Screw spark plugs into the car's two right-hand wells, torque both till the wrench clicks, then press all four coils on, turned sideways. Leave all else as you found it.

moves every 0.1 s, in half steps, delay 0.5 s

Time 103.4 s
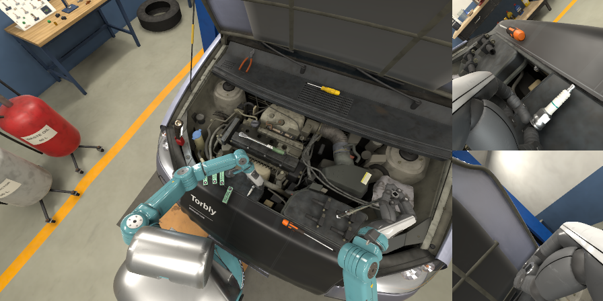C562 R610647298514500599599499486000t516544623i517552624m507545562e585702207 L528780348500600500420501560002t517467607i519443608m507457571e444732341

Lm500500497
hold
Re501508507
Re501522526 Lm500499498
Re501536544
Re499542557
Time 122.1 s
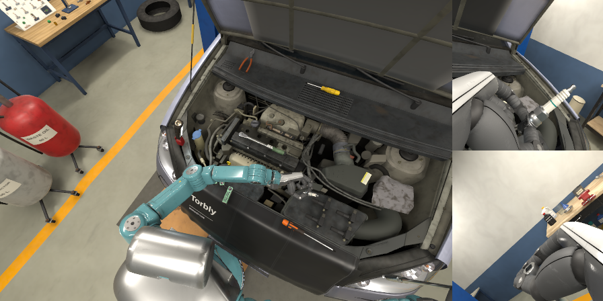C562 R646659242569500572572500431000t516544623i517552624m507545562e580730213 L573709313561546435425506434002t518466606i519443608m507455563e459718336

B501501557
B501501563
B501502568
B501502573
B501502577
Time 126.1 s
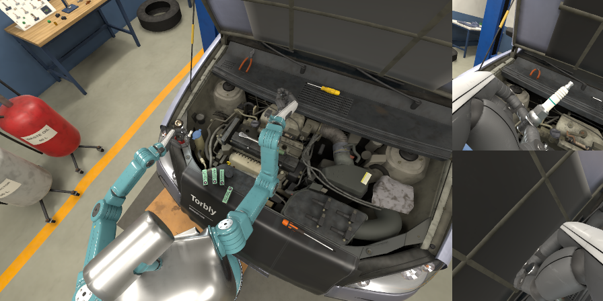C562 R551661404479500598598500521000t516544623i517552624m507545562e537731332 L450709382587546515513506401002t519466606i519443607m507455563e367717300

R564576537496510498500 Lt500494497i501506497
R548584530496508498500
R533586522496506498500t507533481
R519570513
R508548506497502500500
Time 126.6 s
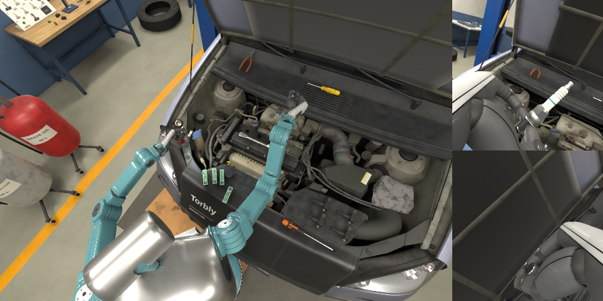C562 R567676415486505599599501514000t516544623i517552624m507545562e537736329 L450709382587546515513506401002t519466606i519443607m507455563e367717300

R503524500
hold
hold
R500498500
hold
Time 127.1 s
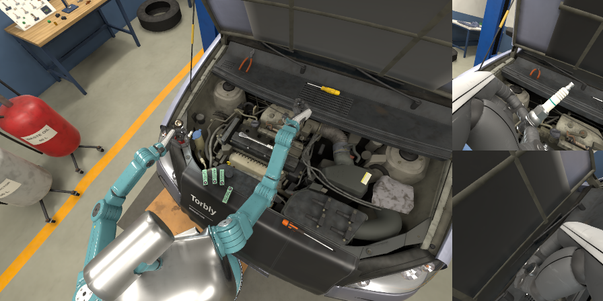C562 R578696421491508599600500509000t516544623i517552624m507545562e536744324 L450709382587546515513506401002t518466606i519443607m507455563e367718300

hold
hold
hold
hold
R499496498
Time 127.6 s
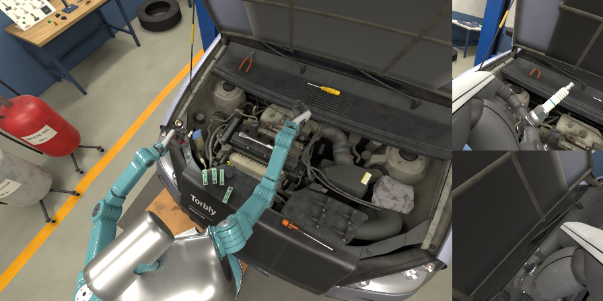C562 R578698421491509599600500509000t516544623i517552624m507545562e535745323 L450709382587546515513506401002t518466606i519443607m507455563e367718300

hold
hold
hold
Rt508533481
hold
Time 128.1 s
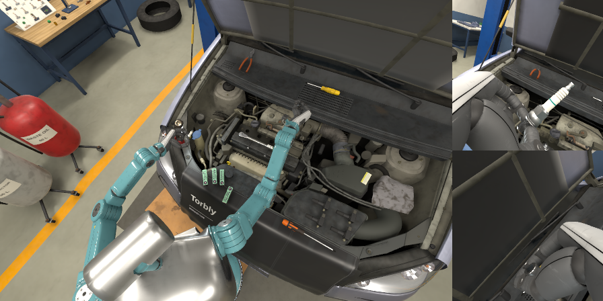C562 R578698421491509599600500509000t516544623i517552624m507545562e535745324 L450709382587546515513506401002t518466606i519443607m507455563e367718300

hold
hold
hold
hold
hold
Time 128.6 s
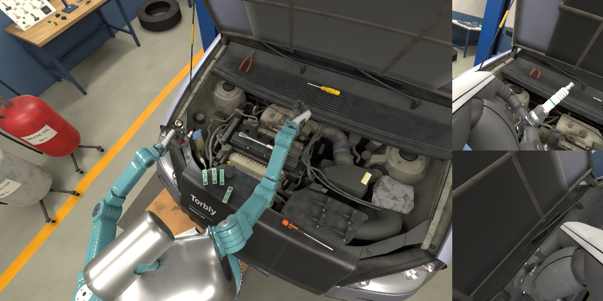C562 R578698421491509599600500509000t516544623i517552624m507545562e535745324 L450709382587546515513506401002t518466606i519443607m507455563e367718300

hold
hold
hold
hold
hold
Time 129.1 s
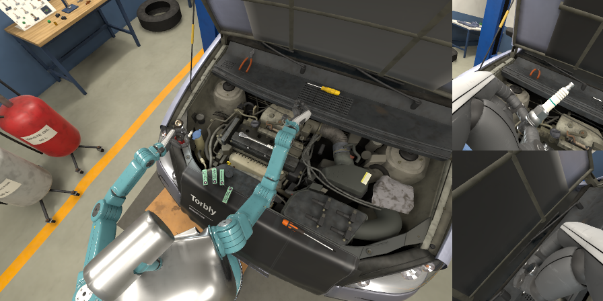C562 R578698421491509599600500509000t517544623i517552624m507545562e535745324 L450709382587546515513506401002t518466606i519443607m507455563e367718300

Rt506533481
hold
R502502499
R502506499
R503514497
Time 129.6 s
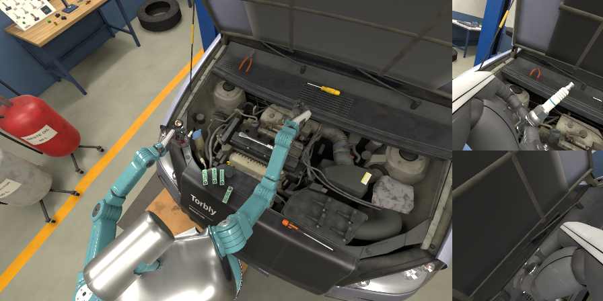C562 R578698421491509599600500509000t517544623i517552624m507545562e535745324 L450709382587546515513506401002t518466606i519443607m507455563e367718300

R503520497
R503522497e502512487
R502522499e502512487
R502520499e498510491
R500520500e493510492
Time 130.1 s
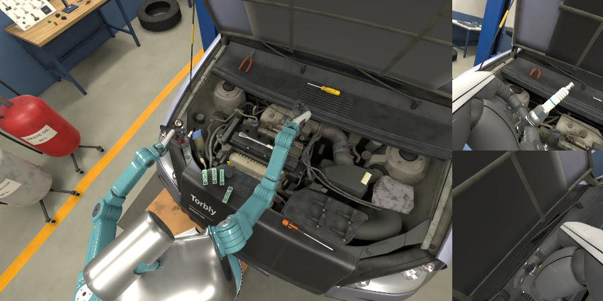C562 R578699421491509599600500509000t516544623i517552624m507545562e535745323 L450709382587546515513506401002t518466606i519443607m507455563e367718300

R500516500e495508494
R500510500e497506497
R500504500e500502497
hold
hold
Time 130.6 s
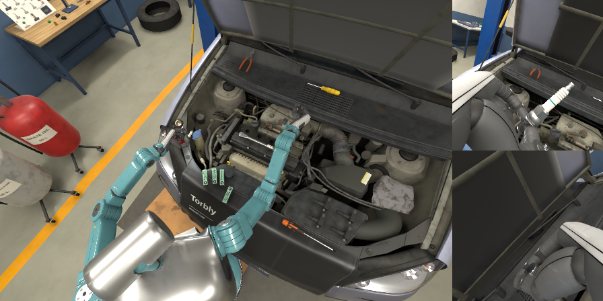C562 R579705421491509599600500509000t516544623i517552624m507545562e534749321 L450709382587546515513506401002t518466606i519443607m507455563e367718300

hold
Lt499494497
R499502498
R500506497
R500510500
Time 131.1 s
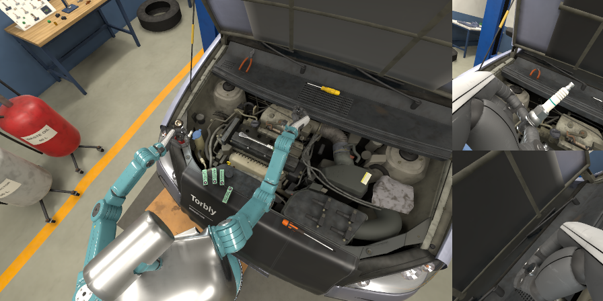C562 R579707421491509599600500509000t516544623i517552624m507545562e534750320 L450709382587546515513506401002t518466606i519443607m507455563e367717300

R500510500
R499510498
R499510498
R500510500
R500510500
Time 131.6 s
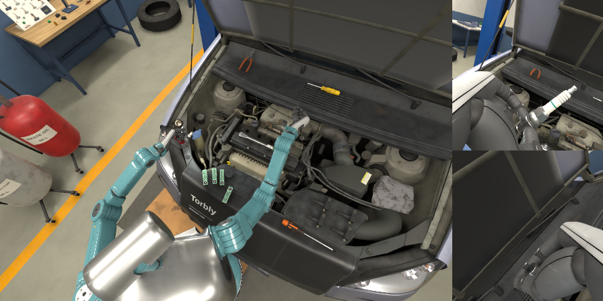C562 R579709421491509599600500509000t516544623i517552624m507545562e534750319 L450709382587546515513506401001t517466606i519443607m507455563e367717300

R500510500
R499510498
R499510498
R500510500
R502510499
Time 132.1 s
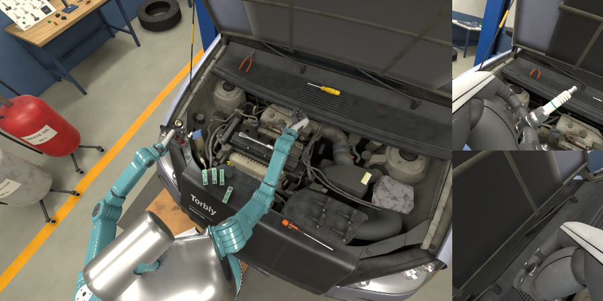C562 R579712421491509599600500509000t516544623i517552624m507545562e533752318 L450709382587546515513506401001t517466606i519443607m507455563e367717300

R502510499
R499510498
R499510498
R500512500
R500500500
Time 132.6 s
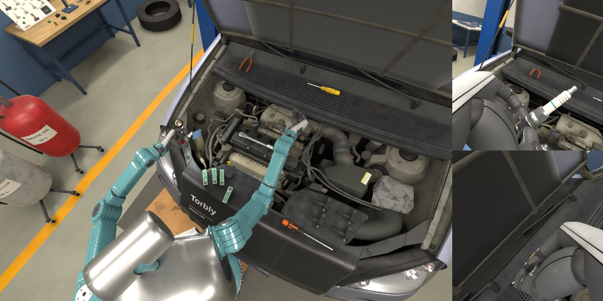C562 R579715421491509599600500509000t516544623i517552624m507545562e532753318 L450709382587546515513506401001t517466606i519443607m507455563e367717300

hold
hold
hold
hold
hold
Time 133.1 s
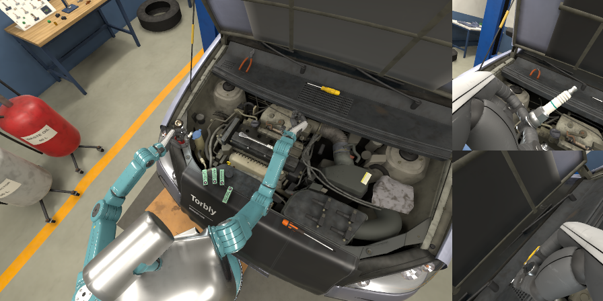C562 R579717420491509599600500509000t517544623i517552624m507545562e531754317 L450709382587546515513506401001t517466606i519443607m507455563e367717300

hold
hold
R501498502
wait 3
R497496500 Lt502494497
R496496501
R494494502
R493494501
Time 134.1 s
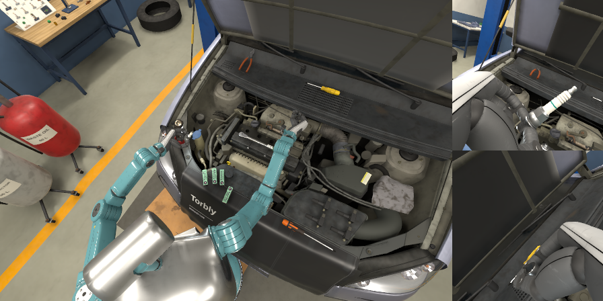C562 R579716421491509599600500509000t517544623i517552624m507545562e531754317 L450709382587546515513506401001t517466606i519443607m507455563e367717300

R493498501
R496502501
R498502501
R500502500
hold
hold
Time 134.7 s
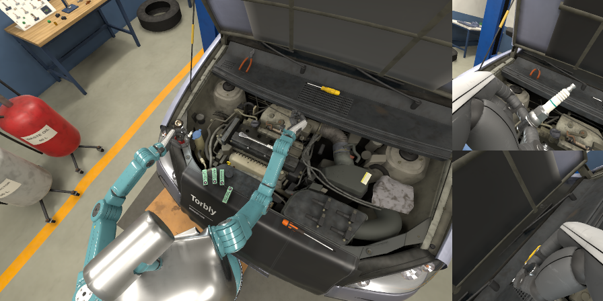C562 R578716421491509599600500509000t516544623i517552624m507545562e531754318 L450709382587546515513506401002t518466606i519443607m507455563e367717300

hold
R500504500
R500508500
R500514500
R500518500
R500520503
R500498503
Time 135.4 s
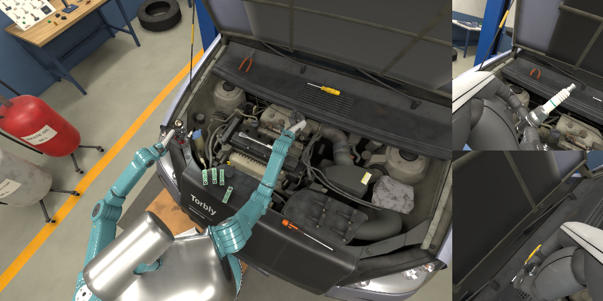C562 R577716421491509599600500509000t516544623i517552624m507545562e530754318 L450709382587546515513506401002t518466606i519443607m507455563e367717300

hold
hold
hold
hold
Rt505533481
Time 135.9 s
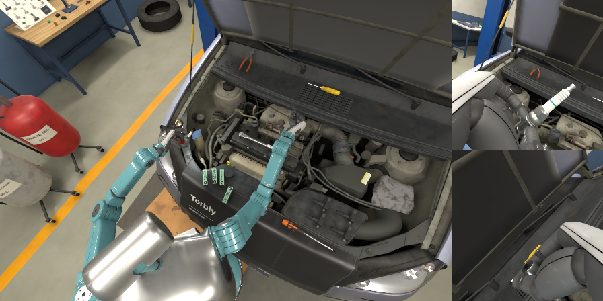C562 R577717421491509599600499509000t518543623i517551624m507545562e530755317 L450709382587546515513506401002t518466606i519443607m507455563e367717300

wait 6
R502500506
R510500518
R523502520
R538502507
R536502484
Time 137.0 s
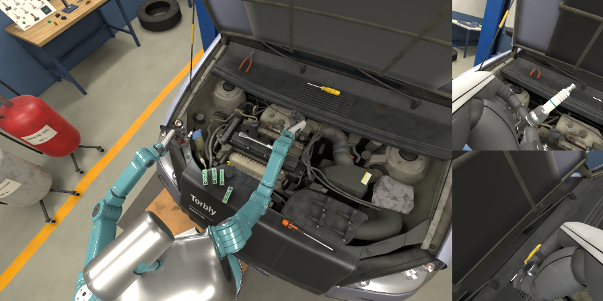C562 R577717421491509599600500509000t517543623i517552624m507545562e530754318 L450709382587546515513506401002t518466606i519443607m507455563e367717300

R518502463
R492500454t504533481
R472500458
R458500473i508466476
R450500491
